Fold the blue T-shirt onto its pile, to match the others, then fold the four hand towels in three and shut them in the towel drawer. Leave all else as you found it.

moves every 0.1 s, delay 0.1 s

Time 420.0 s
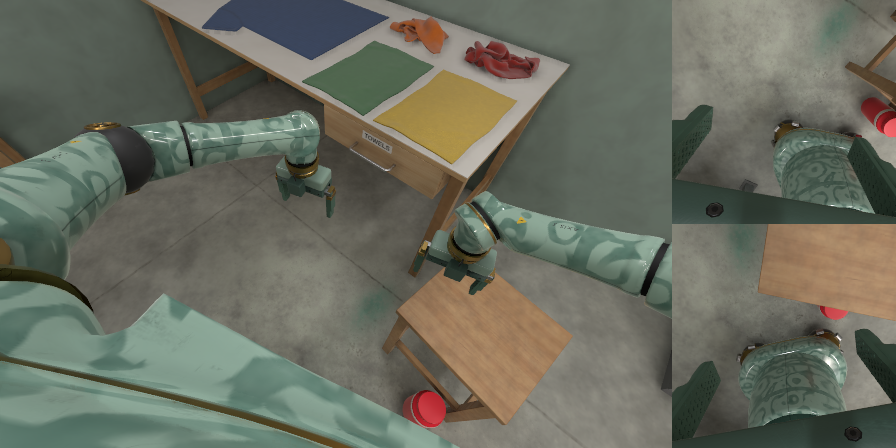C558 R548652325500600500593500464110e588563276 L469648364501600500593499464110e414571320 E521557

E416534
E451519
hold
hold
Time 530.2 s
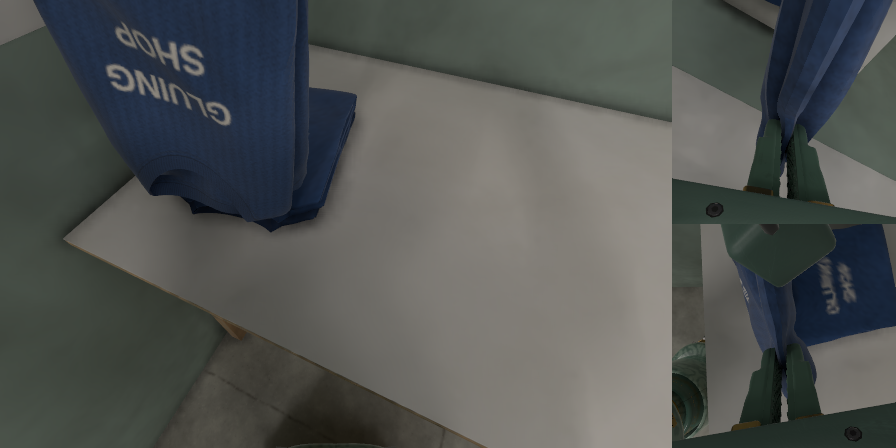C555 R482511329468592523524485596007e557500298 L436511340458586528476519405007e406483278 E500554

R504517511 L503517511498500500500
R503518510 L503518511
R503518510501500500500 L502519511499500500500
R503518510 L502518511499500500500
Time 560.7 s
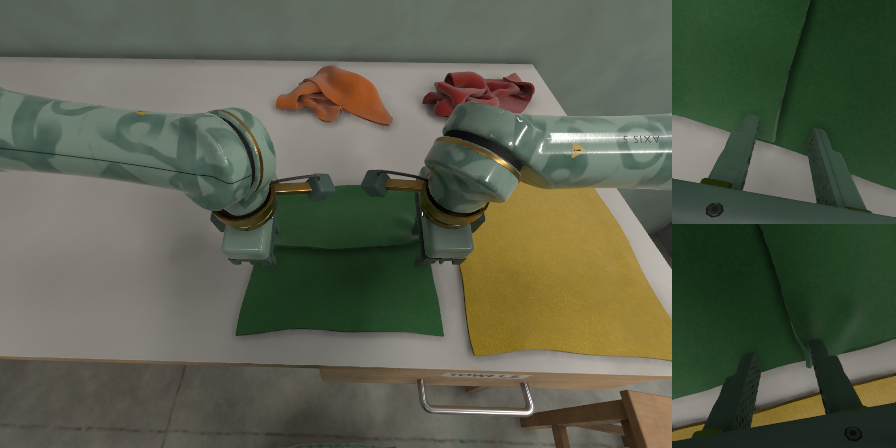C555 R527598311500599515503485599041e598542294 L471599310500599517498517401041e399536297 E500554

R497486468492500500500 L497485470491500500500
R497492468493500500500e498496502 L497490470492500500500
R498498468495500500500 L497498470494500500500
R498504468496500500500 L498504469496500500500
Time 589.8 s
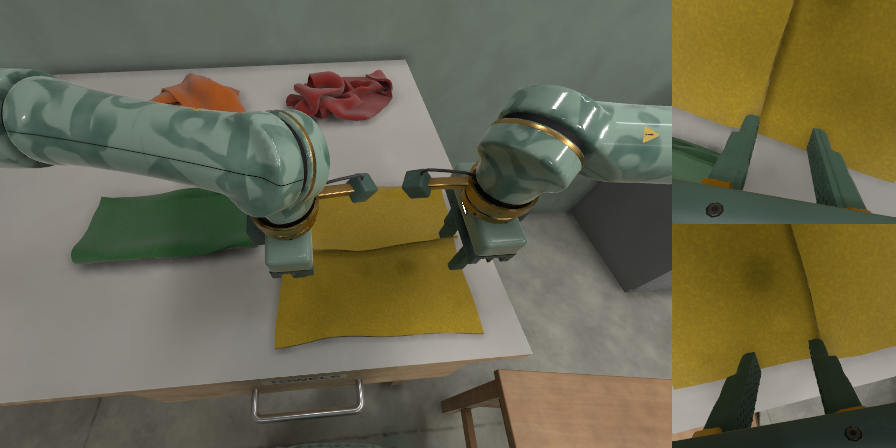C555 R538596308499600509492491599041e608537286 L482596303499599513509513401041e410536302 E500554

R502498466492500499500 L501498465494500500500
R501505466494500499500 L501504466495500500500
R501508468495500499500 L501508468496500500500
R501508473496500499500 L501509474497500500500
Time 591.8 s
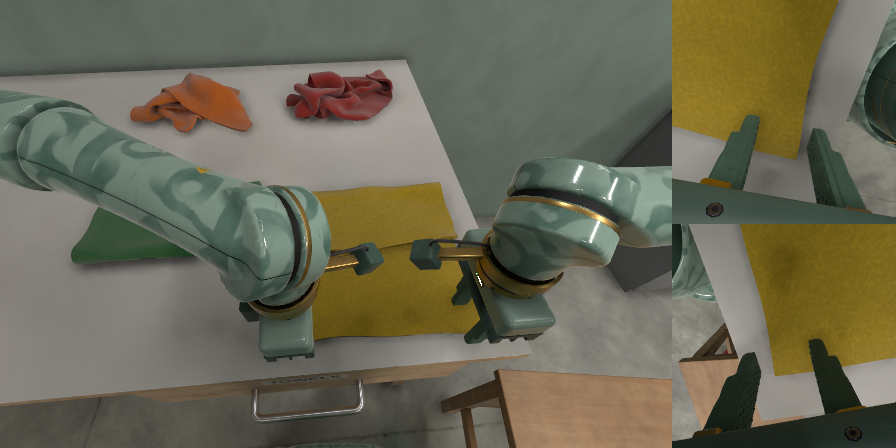C555 R539602285500600497492503600041e610542284 L483602281500600500509500400041e415539304 E500554

R501510500502500500500 L500510499
R500507500502500500500 L500507500
R499503500 L500504500
hold
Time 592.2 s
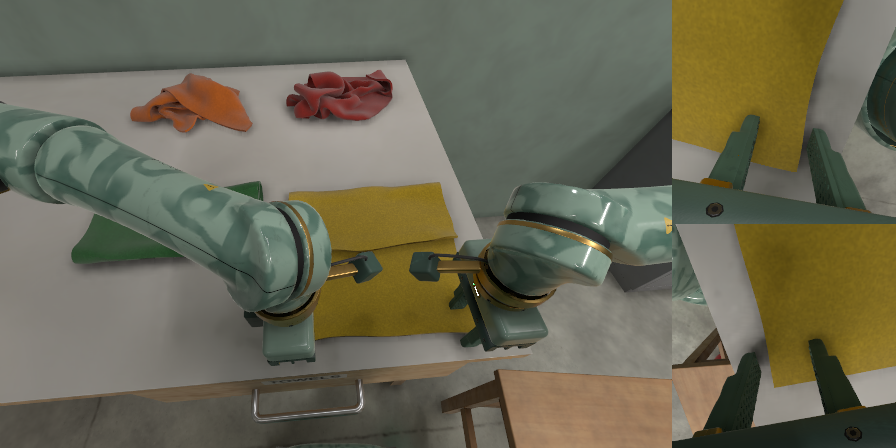C555 R539605285500600500492500600041e611545284 L483606281500600501509501400040e415543304 E500554

L500502500499500500500
hold
hold
R500502500500499500493 L500502500500500500493
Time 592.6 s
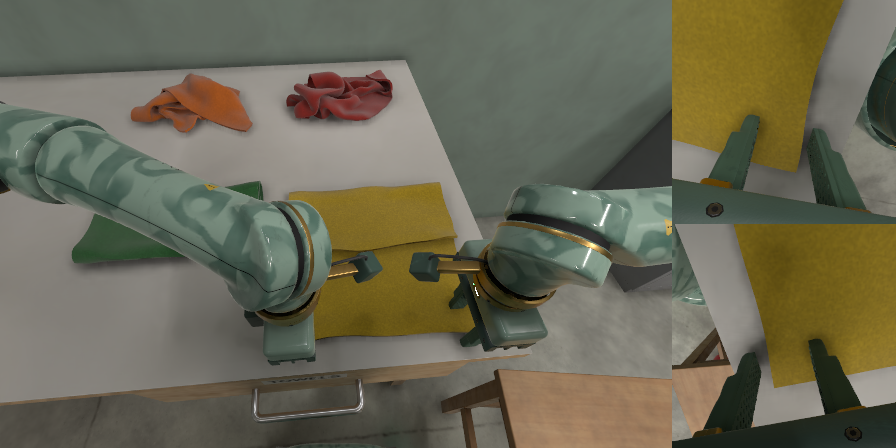C555 R539605285500600500492500600040e611545284 L483606281500600501509501400040e415543304 E500554

hold
L500502499499500500493
R500501499499500500493
L500502498499500500493
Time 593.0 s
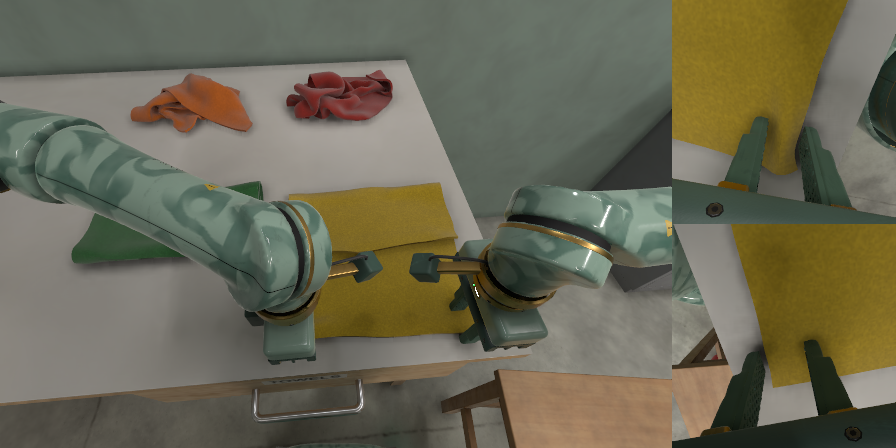C555 R539605285500600501491499600027e611545284 L483606281500600501509501400027e415543303 E500554

R500501498499500500493
L500502498499501500493
R500502499499500500493
L500502499499500500495
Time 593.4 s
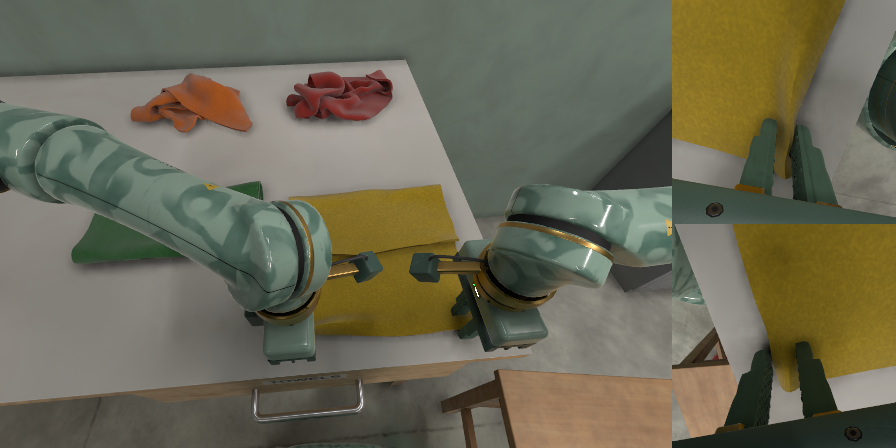C555 R539605285500600501491499600015e611545284 L483606281500600501508501400014e415543303 E500554

R500502499499500500494
L500502499499500500497
R500502499500500500496
L499502498499500500497
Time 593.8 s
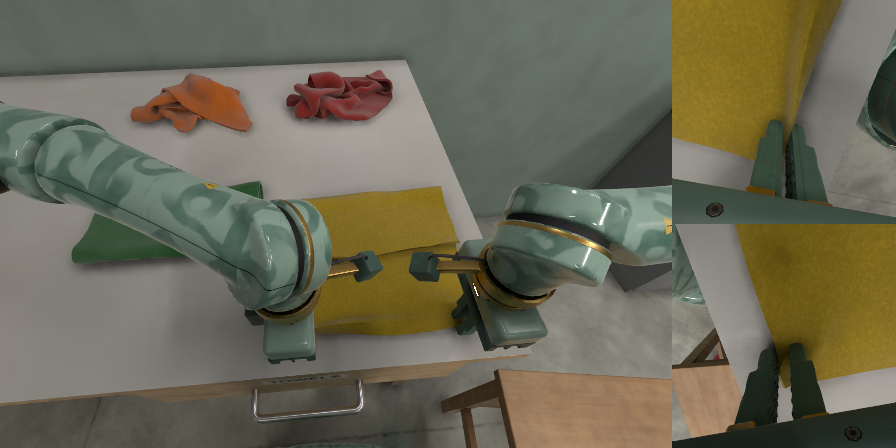C555 R539605285500600500491500600006e611545284 L483606281500600501508501400005e415543303 E500554

R501502499499500500497
hold
hold
hold
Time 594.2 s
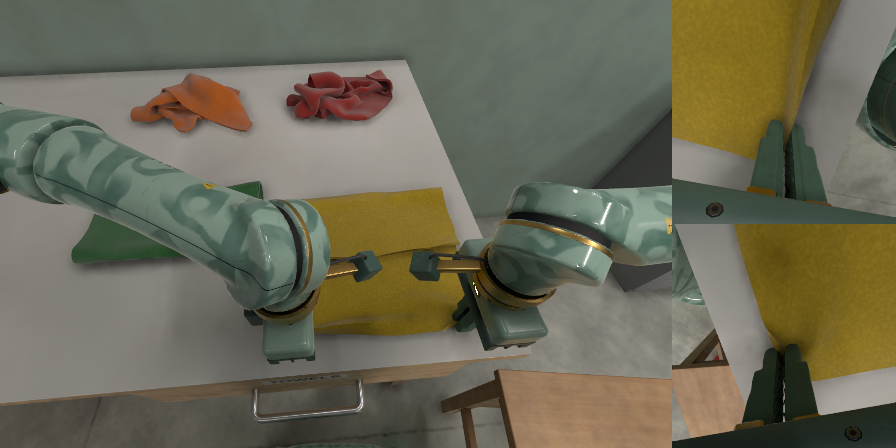C555 R539605285499600500491500600004e611545284 L483606281501600500508500400005e414543303 E500554

hold
R501495500498500499500 L500495500498500501500
R502487502497500499500 L501487503497500500500
R502476506495500499500e500483502 L501477506495500500500
R502469508494500499500e500479502 L501470508494500500500
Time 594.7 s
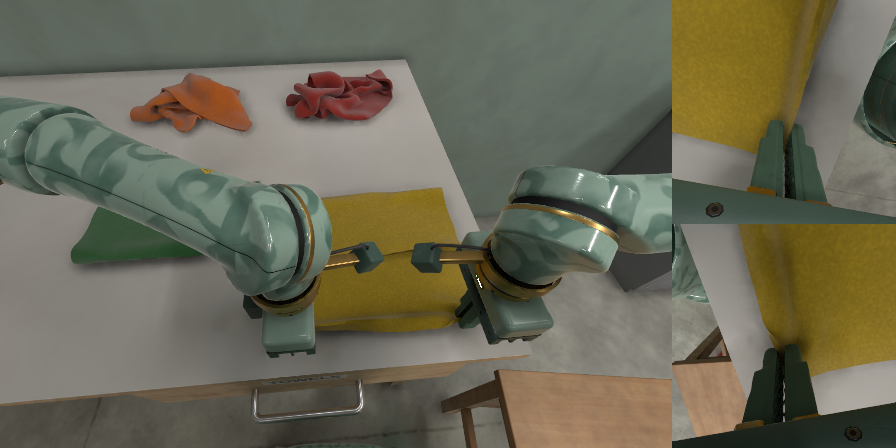C555 R539601286500600497491503600004e611543284 L484602282501600497508497400005e414541303 E500554

R502469511493500499500e498480503 L501469511493500500500
R501472515493500499500 L500472514492499499500
R499475521492500499500 L499475520492500499500
R498478525492500499500 L497478525492500500500
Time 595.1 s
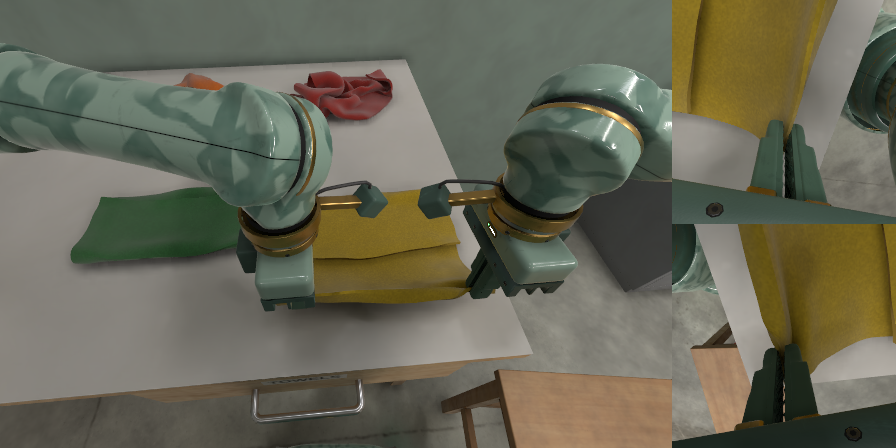C555 R539588292501599487491513599004e610535285 L484589287502599487509487401005e411533303 E500554

R498484528492500499500 L496483527492500500500
R498489530492501498500 L497488529492500500500e499502500
R498493531493500498500 L497493531493500499500
R497497532493500499500 L496496531493500499500
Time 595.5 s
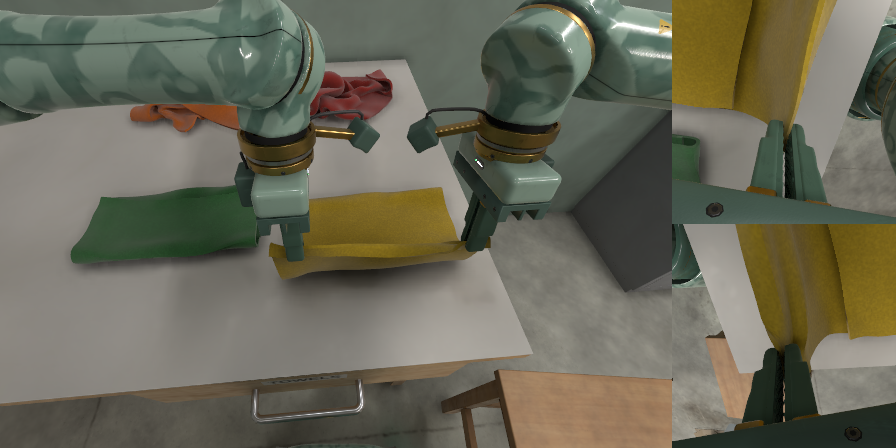C555 R538582304502597475492525596004e605530289 L483582300502597475508475404005e410530302 E500554

R497501532493500499500 L496500531493500500500
R498505532493500499500 L497505531492500500500
R498509531493500499500 L497509530492500500500
R498512530493500498500 L497512529493500500500
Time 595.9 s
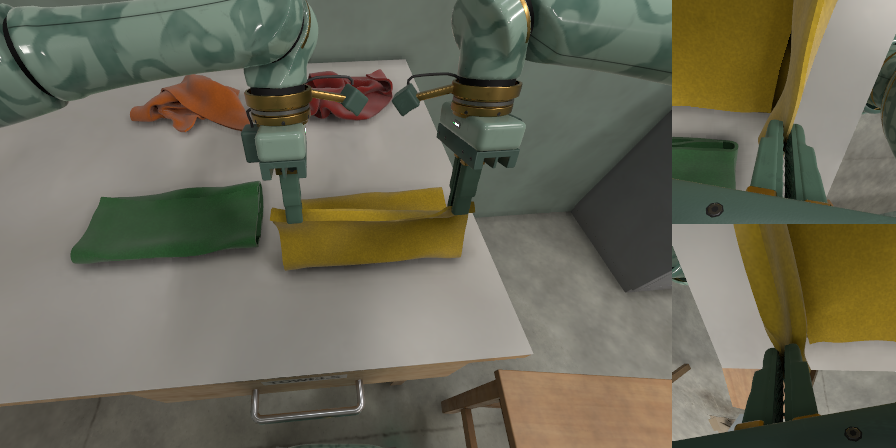C555 R537582318502593464492536593004e596528295 L482583313504593464508463407004e413532303 E500554

R498516528493500498500 L496516527493500500500
R498520525492500499500 L497521524492500500500
R499525520492500499500 L498525520491500500500
R500527515492500498500 L498527515492500500500
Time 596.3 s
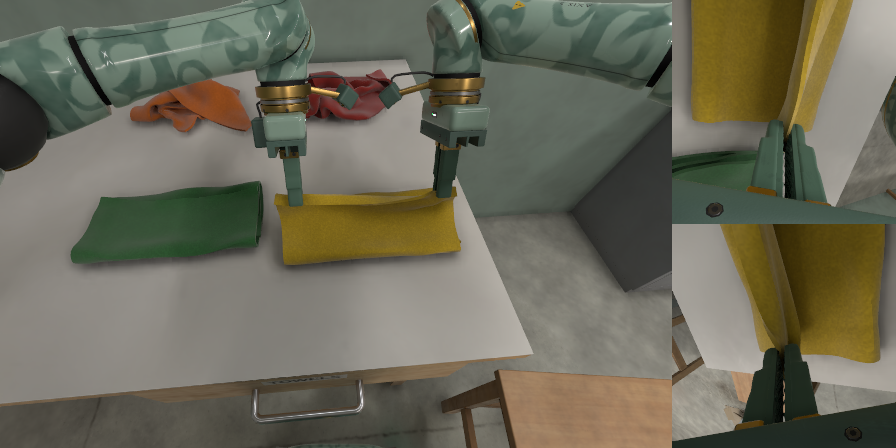C555 R536589330503588452492548587004e583530302 L481590325505588452508452413004e421537305 E500554

R500524510493500498500 L498524509493500500500
R500518506495499499500 L499518505495500500500
R501510502 L499510502
R501504500499500499500 L499504500
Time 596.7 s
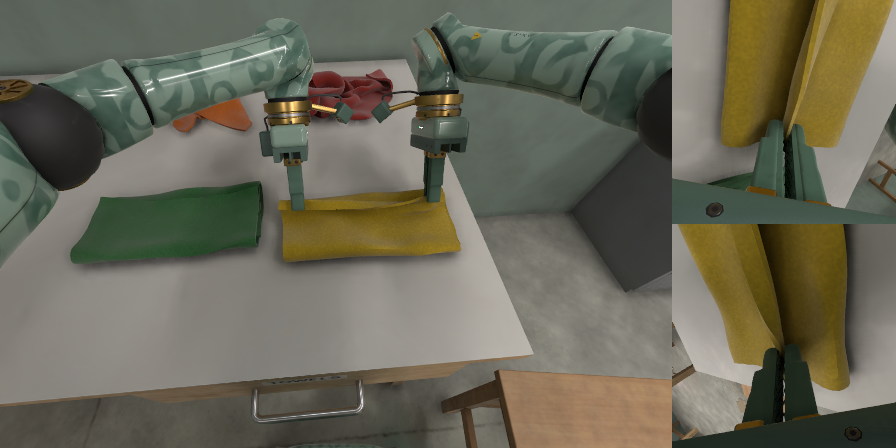C555 R536598334504583444492556582004e571535305 L480599329506583444507444418004e429544305 E500554

hold
hold
R501500499500500499516 L500500499499500501516
hold
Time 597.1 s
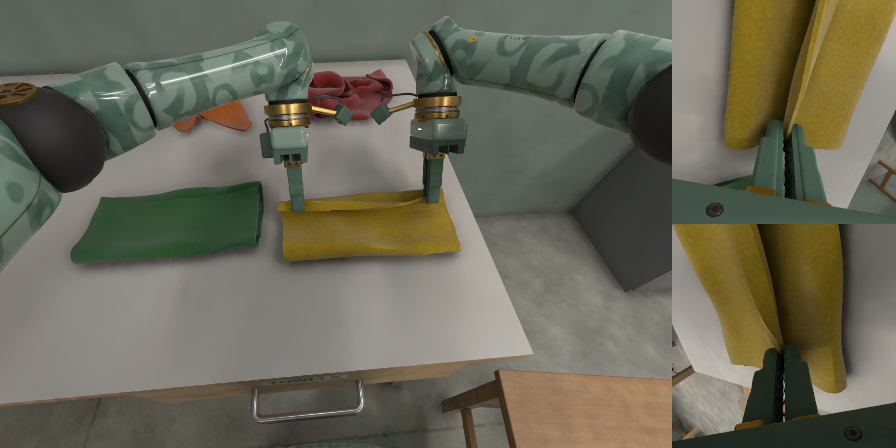C555 R536598334504583444493556582004e570536305 L480599329505583444507444418004e430544306 E500554

hold
hold
hold
hold
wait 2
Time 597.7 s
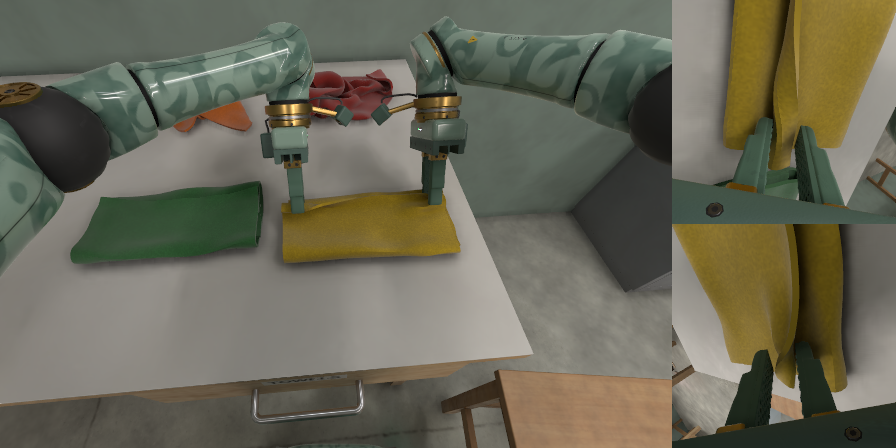C555 R536598334505583444493556582020e570536305 L480599329505582444508443418020e430544306 E500554

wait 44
R500499502503500501521 L500499502503500500520
R500500505506500501500 L499499506507500500500
R499500508510499501500 L499499509510500501500
R499499511513500501500 L499499511513500501500
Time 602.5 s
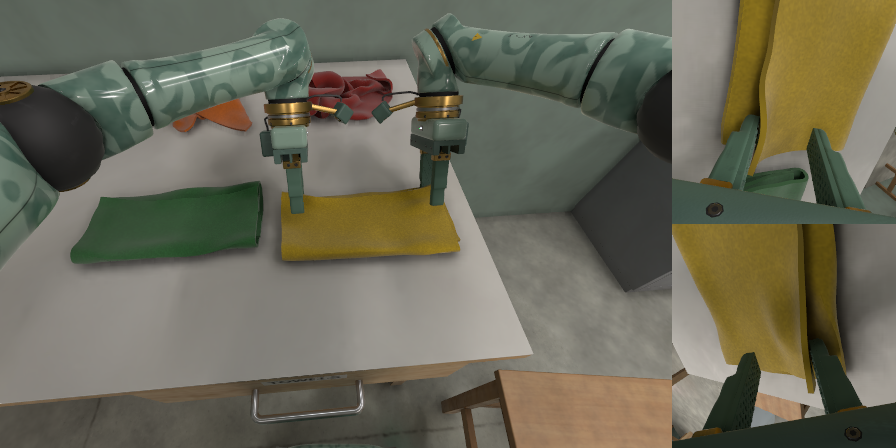C555 R536599336504586449493551585041e572536305 L480599331505586449508449414040e429544306 E500554

R499498513514500501500 L499499512514500501500
R499498513514500501500 L499498513514500501500
R499497515514500501500 L499497515514500501500
R499495516514500502500 L499496516514500501500
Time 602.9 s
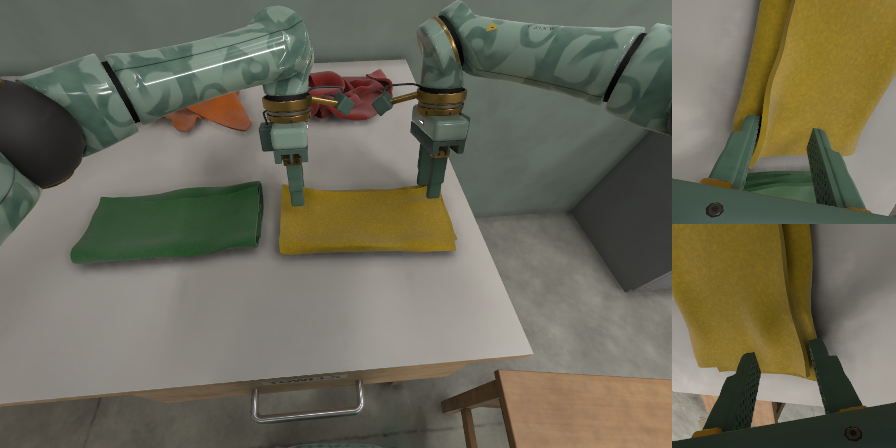C555 R535598342503594467492533594041e577535304 L480599336503595467509467406040e425543305 E500554

R498494516514500502500 L498493516513500501500
R497491515513500501500 L497490515513500501500
R497485515510500501500 L496485513511500501500
R496479514508500501500 L496478513509500501500
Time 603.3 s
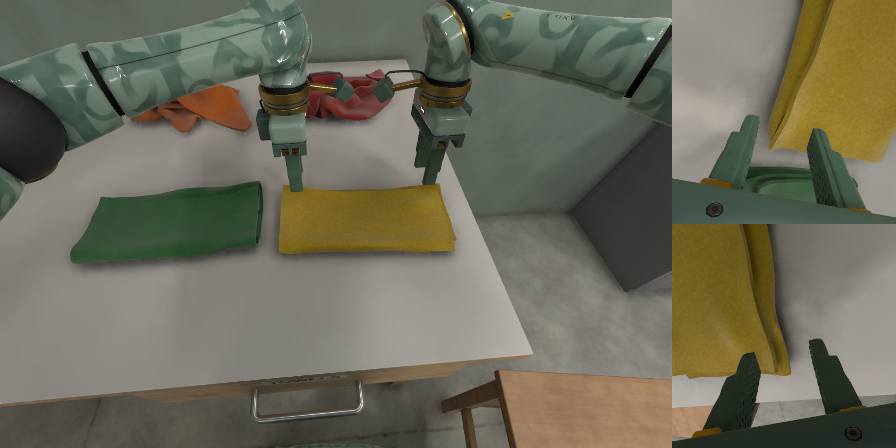C555 R534595349501599486491514599041e581533303 L479596343502599486509486401040e422541305 E500554

R496474514508500501500 L495472512508500501500
R496471512508500501500 L496469511507500501500
R497475510506500500500 L496474509505500501500
R498482507504500500500 L498482506504500500500
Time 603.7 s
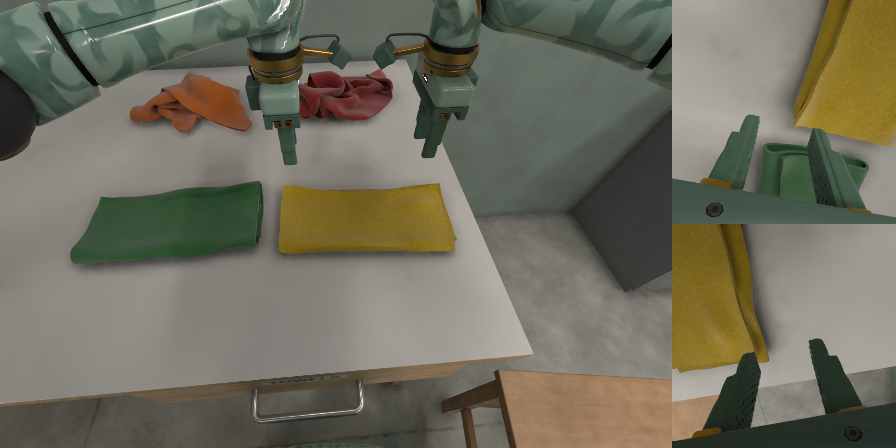C555 R533584355500600497491503600041e581528302 L477584349500600497509497400040e420534305 E500554

R498492504502500500500 L499491503
R499497501
hold
hold
L497500504501496500520
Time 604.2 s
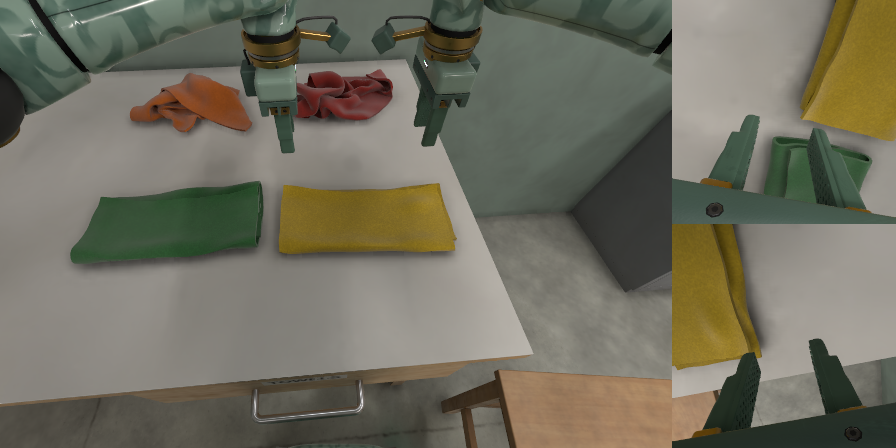C555 R532581356500600500491500600041e580526302 L476581350500600500509500400040e420532305 E500554

L493500508502492500500
L488501513503487499500
L485502518504483498500
L483502520505481498500
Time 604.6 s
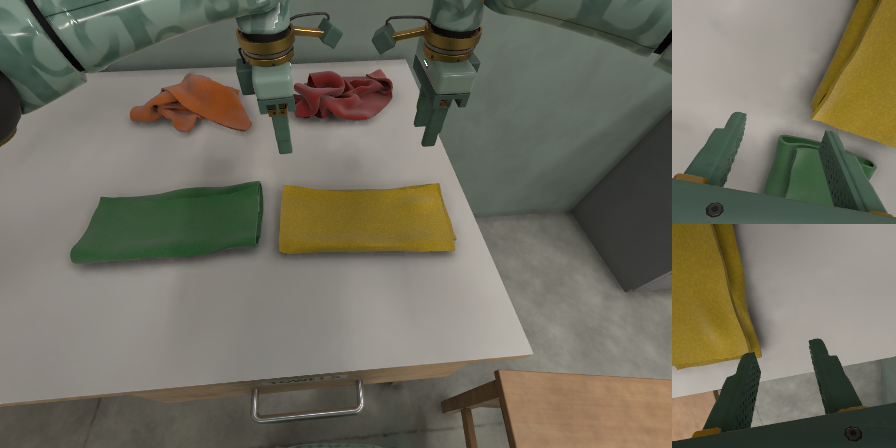C555 R532581356500600500491500600041e580526302 L474581353501600502520502402060e419532304 E500554

L483502520505481499500
L483501519504481499500
L483501519504481498500
L483502519505481498500
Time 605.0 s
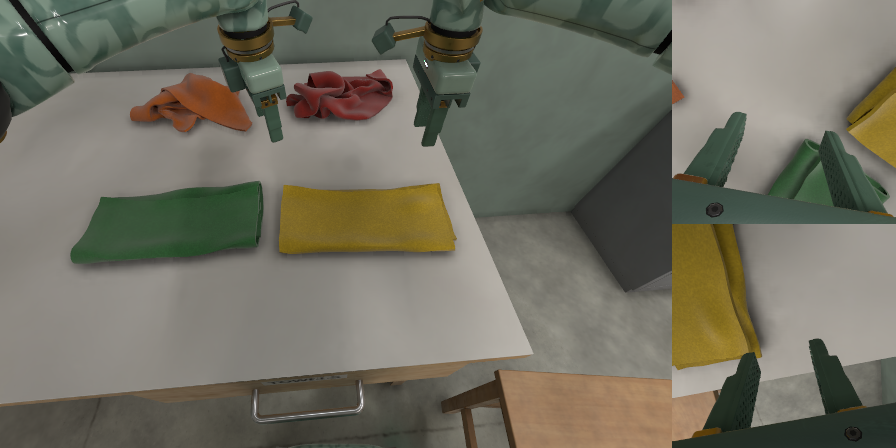C555 R532581356500600500491500600041e580526302 L466583363501600510550508414060e416532304 E500554

L483502519505481499500
L484502519505481499500
L486502518505481498500
L486504517505481498500
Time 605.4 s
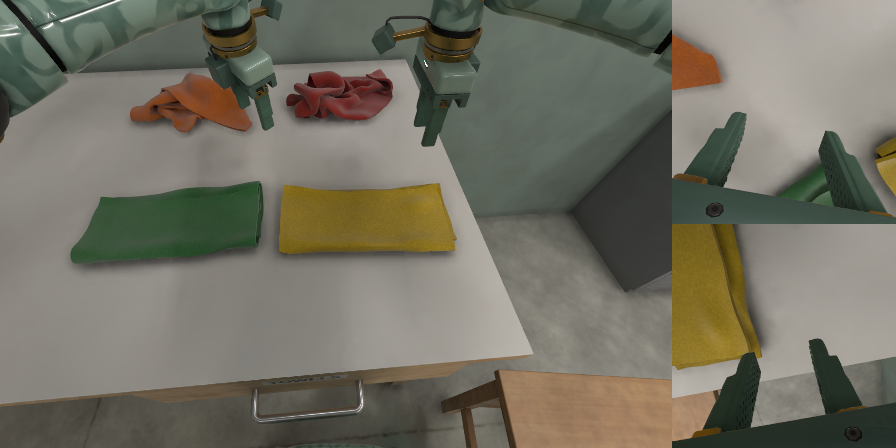C555 R532581356500600500491500600041e580526302 L459584371500599516570511430060e416533304 E500554

L486504516505482498500
L487505516505482496500
L488507515506482495500
L488509515506482495500
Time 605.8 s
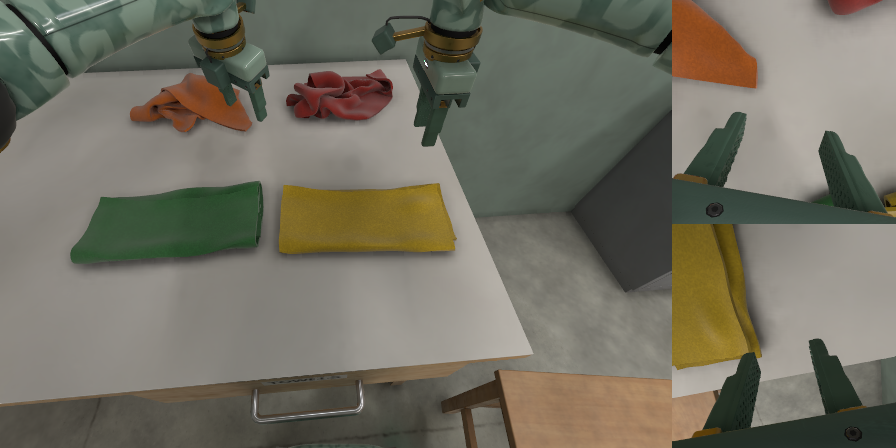C555 R532581356500600500491500600041e580526302 L454586378499598522587512453060e417534304 E500554

L488510514505482495500
L489510514505482495500
L489511514506482495500
L489511514506482495500
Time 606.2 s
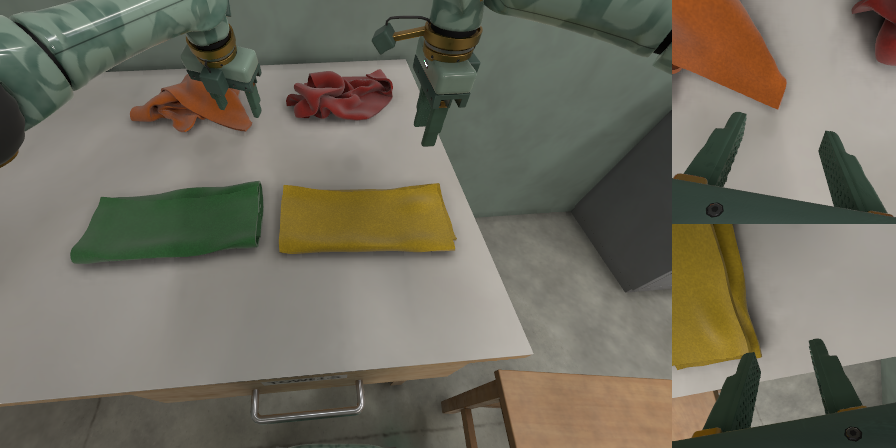C555 R532581356500600500491500600041e580526302 L449590385499596529597507479060e416537304 E500554

L489511513506483496500
L492508510505486496500
L494505507503490497500
L496502504502495499500
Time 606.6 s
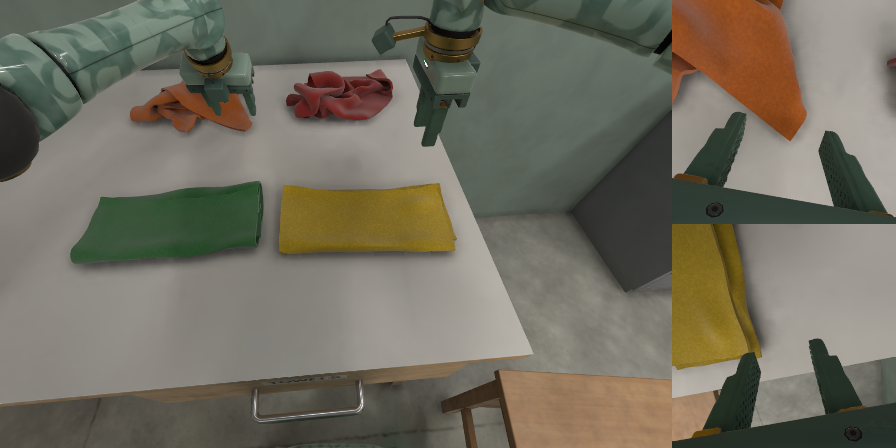C555 R532581356500600500491500600041e580526302 L444595391497593536600501504060e417540304 E500554

hold
L500500499500500500500
hold
hold
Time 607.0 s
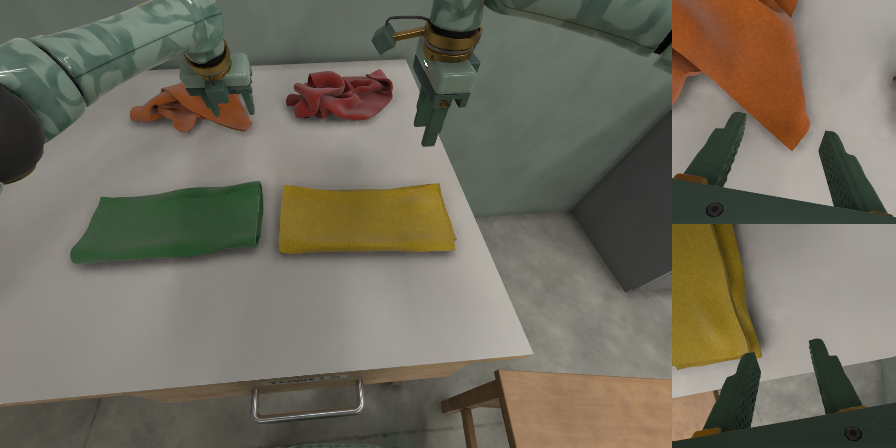C555 R532581356500600500491500600041e580526302 L443596392497593537600500509060e418540304 E500554

L500502500
L500505500
L500509501
L500512501
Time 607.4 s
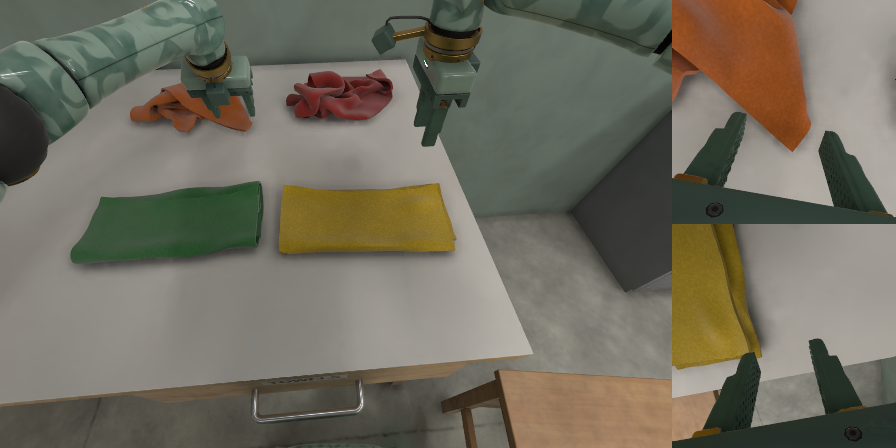C555 R532581356500600500491500600041e580526302 L443598392497593537600500509060e419542304 E500554

L500513501
L500513501
L500510501
L500507500
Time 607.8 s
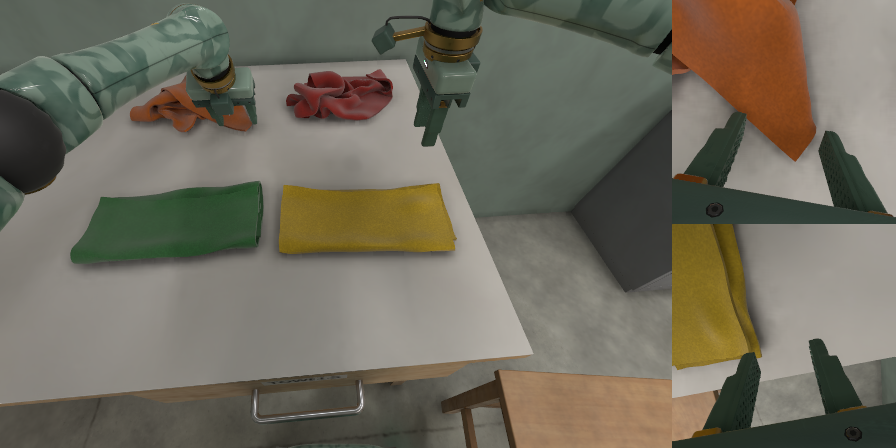C555 R532581356500600500491500600041e580526302 L443603393497593537600500509060e420544304 E500554

hold
L500501499
hold
hold
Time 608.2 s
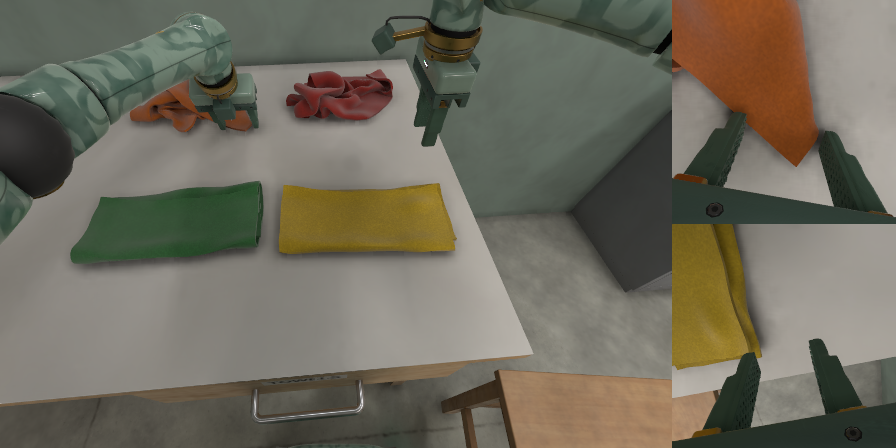C555 R532581356500600500491500600041e580526302 L443605393497593537600500509060e421545304 E500554

L500500500
L500501500
hold
hold
L500502499
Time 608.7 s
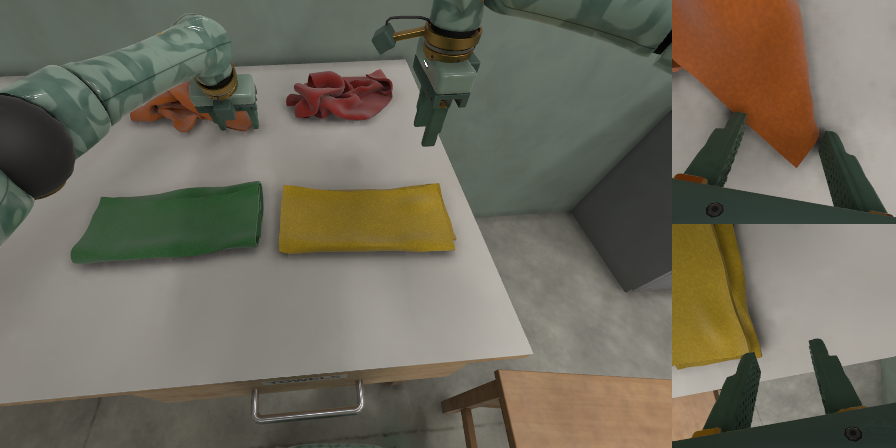C555 R532581356500600500491500600041e580526302 L443605393497593537600500509060e421546305 E500554

hold
hold
L500503499500500500493
hold
L500503499500500500493
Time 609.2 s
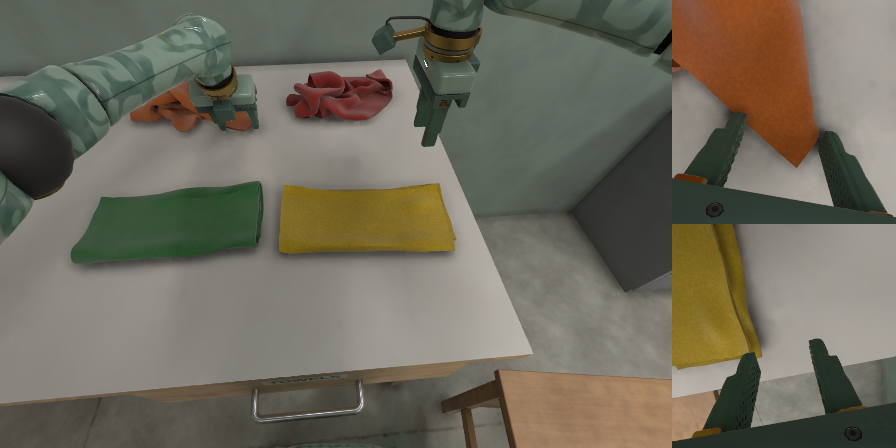C555 R532581356500600500491500600041e580526302 L443606393497593537600500509055e421546304 E500554

hold
L500503499499500500493
R500499500
L500503500500500500493
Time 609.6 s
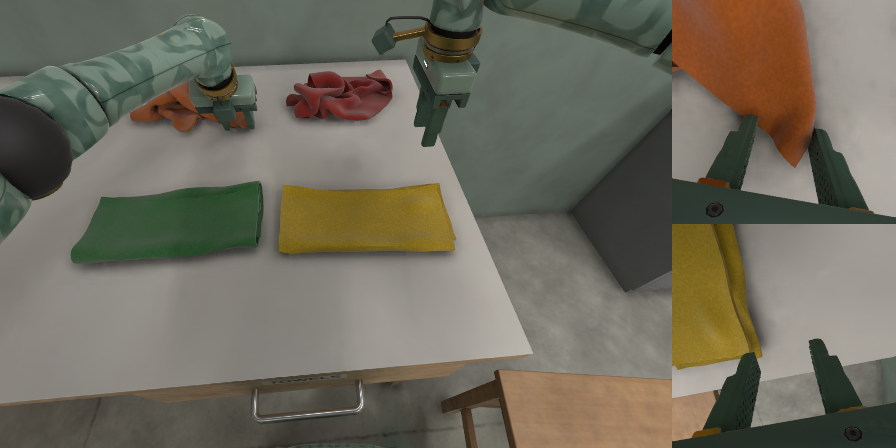C555 R532581356500600500491500600041e580526302 L443605393497593537600500509042e421546305 E500554

hold
L499503500500500500493
hold
L500503500499500500493
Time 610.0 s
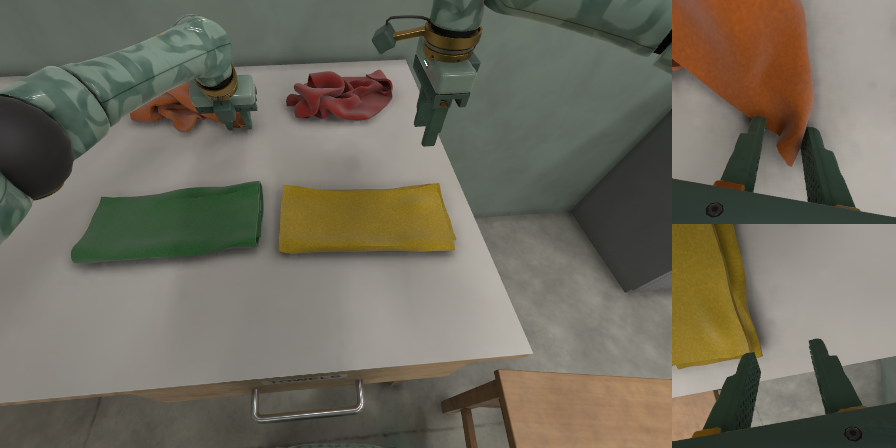C555 R532581356500600500491500600041e580526303 L443605393497593537600500509030e421546305 E500554

hold
L500503500500500500493
hold
L499503500500500500493
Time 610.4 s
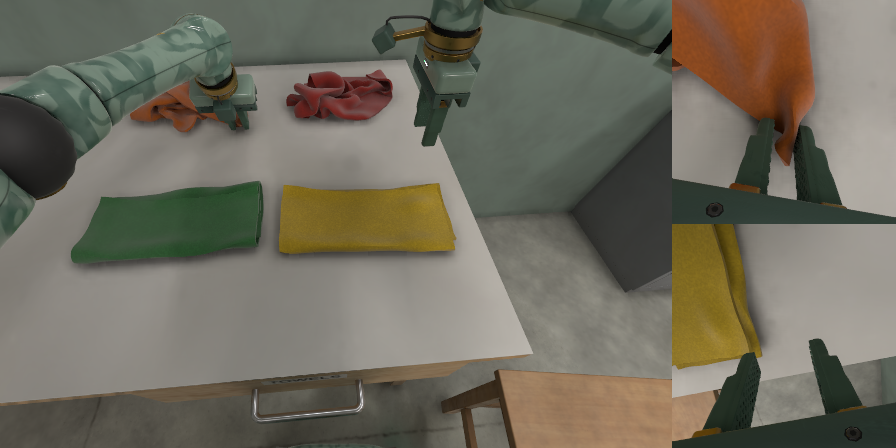C555 R532581356500600500491500600041e580526302 L443605393497593537600500509018e421546305 E500554

hold
L500503500500500500496
hold
L500503500500500500497
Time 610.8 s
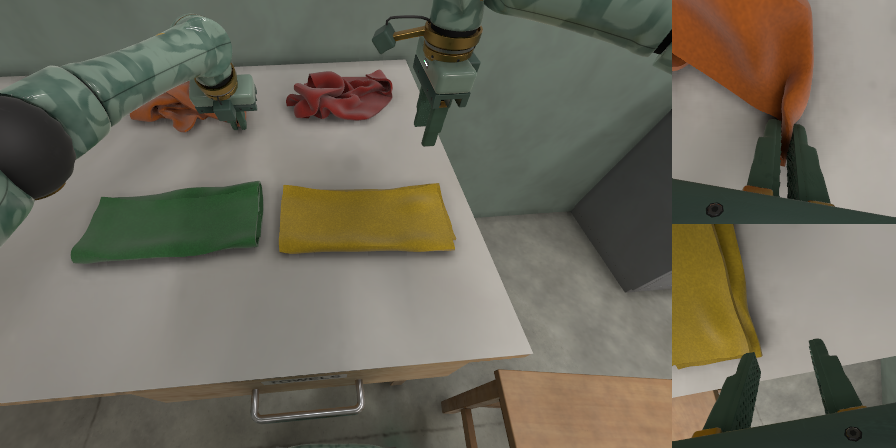C555 R532581356500600500491500600041e580526303 L443605393497593537600500509007e421546305 E500554

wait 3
L500503500500500500497
hold
hold
L499495499
L497485498e493489500
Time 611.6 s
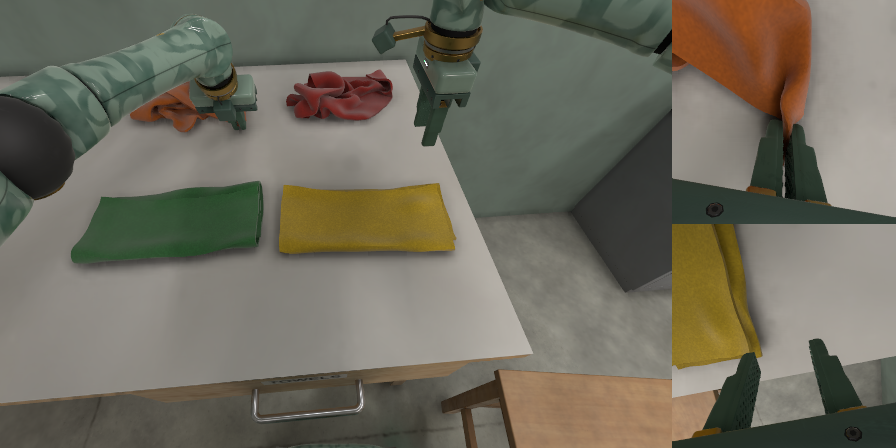C555 R532581356500600500491500600041e580526302 L443605393497593537600500509005e420546304 E500554

L496471497e489482499
L496463495e487480499
L493464494
L491466495
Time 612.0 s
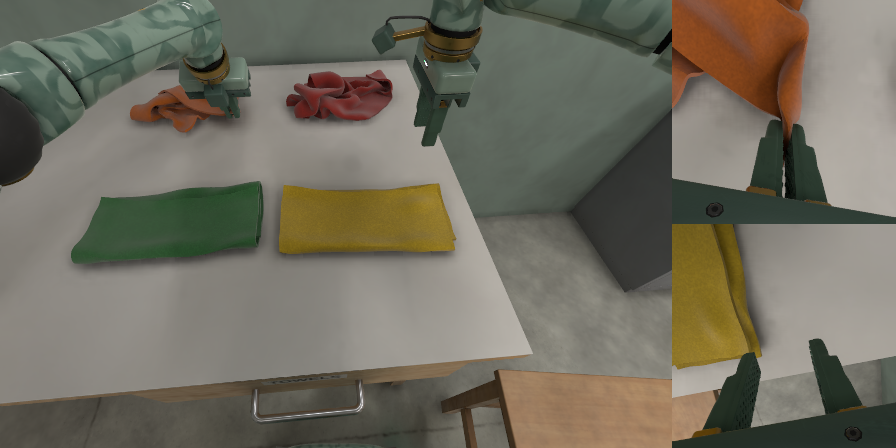C555 R532581356500600500491500600041e580526302 L442595392497593538600500509005e416540304 E500554

L488467494499500500500
L484469493
L480471492499500500500
L477472492
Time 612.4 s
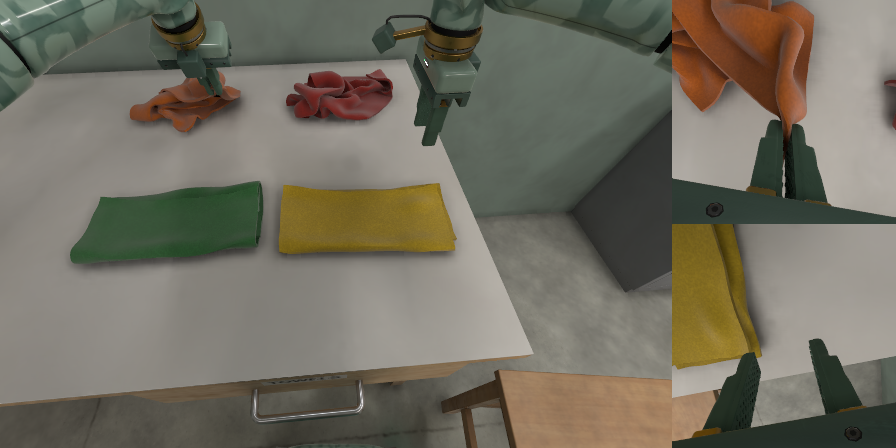C555 R532581356500600500491500600041e580526302 L435580389497593537600500509005e408531301 E500554

L474472491499500500500
L471473490
L470474489499500500500
L469476489
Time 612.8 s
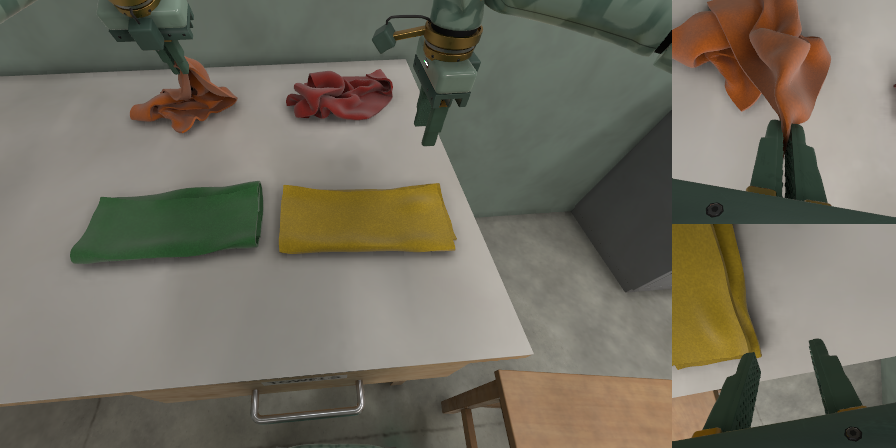C555 R532581356500600500491500600041e580526302 L425569386497593536600500509005e402528298 E500554

L469477489499500500500
L468478488
L469478488499499500500e485487487
L470480488e487489489
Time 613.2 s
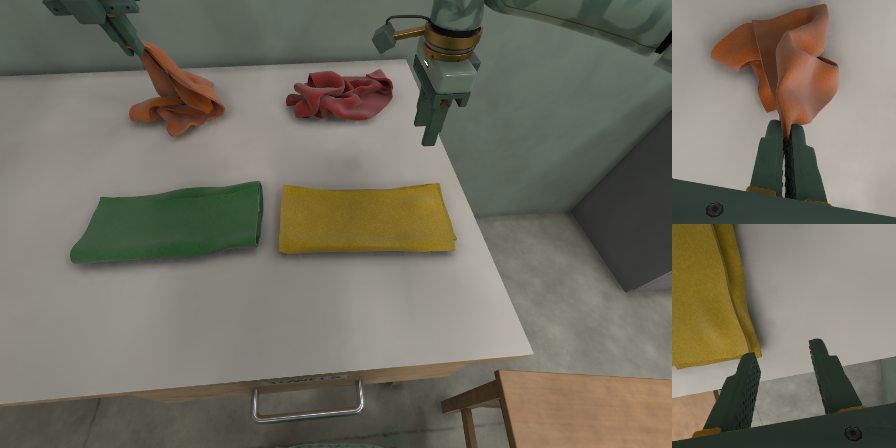C555 R532581356500600500491500600041e580526302 L412560381497594535600500508005e394524294 E500554

L470481488
L469484487
L468485487
L468485487
